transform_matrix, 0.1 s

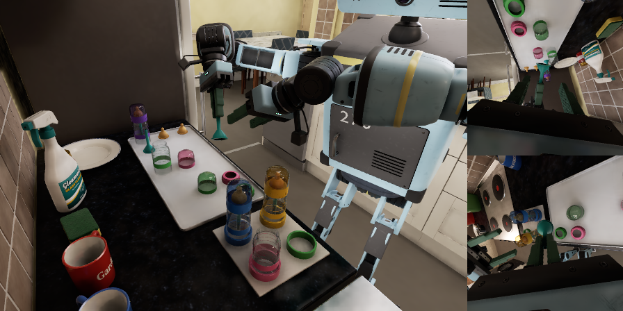R 426 -296 238, 36 48 -80, -13 -82 -55, 9. L 448 -182 259, 7 -79 -61, 91 -21 37, 58. Base. Camera 881 214 516, -61 -60 -52, -71 71 1
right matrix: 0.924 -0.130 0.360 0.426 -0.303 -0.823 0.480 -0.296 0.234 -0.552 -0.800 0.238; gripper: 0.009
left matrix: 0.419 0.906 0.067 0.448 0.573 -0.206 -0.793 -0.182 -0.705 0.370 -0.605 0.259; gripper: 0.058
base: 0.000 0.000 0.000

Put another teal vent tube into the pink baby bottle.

right matrix: 0.917 -0.017 0.399 0.429 -0.251 -0.802 0.542 -0.266 0.311 -0.597 -0.740 0.252; gripper: 0.006
left matrix: 0.417 0.906 0.066 0.448 0.573 -0.206 -0.793 -0.182 -0.705 0.369 -0.605 0.259
